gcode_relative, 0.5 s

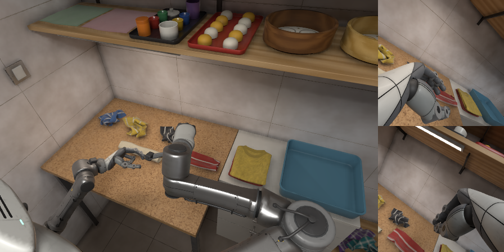R 579 -93 1181, 41 19 -90, 88 17 44, 0, tips 17 43 134, 26 53 135, 7 53 134, -11 45 66. L 549 121 997, 25 -92 -30, -97 -26 1, 35, tips 14 -25 134, 25 -76 135, 7 -76 135, -11 -43 71. Base. Camera 83 -375 1806, 64 33 -69, 41 -91 -5

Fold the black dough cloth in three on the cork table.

T1 G91 G1 X-1.2 Y0.1 Z0.6 A0.0 B-0.1 C0.0 S0.0
T2 G91 G1 X-1.0 Y0.0 Z0.5 A0.0 B0.0 C0.0 S34.8
M100 (base) 43.5 0.0 0.0
